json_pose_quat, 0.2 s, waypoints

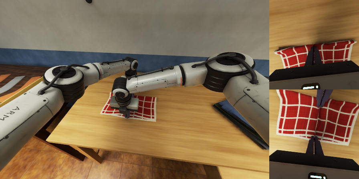R 446 43 815, 16 -2 -99, -13 -99 0, 4. L 597 19 814, 1 0 -100, -12 -99 0, 4. Base. Head 0 42. Camera 153 0 1287, 74 0 -67, 0 -100 0
{"right": {"position": [0.446, 0.043, 0.815], "rotation": [0.005, 0.994, -0.067, 0.082], "gripper": 0.004}, "left": {"position": [0.597, 0.019, 0.814], "rotation": [0.001, 0.998, -0.063, 0.004], "gripper": 0.004}, "base": [0.000, 0.000, 0.000], "head": [-0.002, 0.734]}

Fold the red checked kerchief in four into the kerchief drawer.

{"right": {"position": [0.446, 0.043, 0.814], "rotation": [0.005, 0.994, -0.066, 0.083], "gripper": 0.000}, "left": {"rotation": [-0.001, 0.998, -0.064, 0.002], "gripper": 0.001}, "base": [0.000, 0.000, 0.001], "head": [0.002, 0.733]}
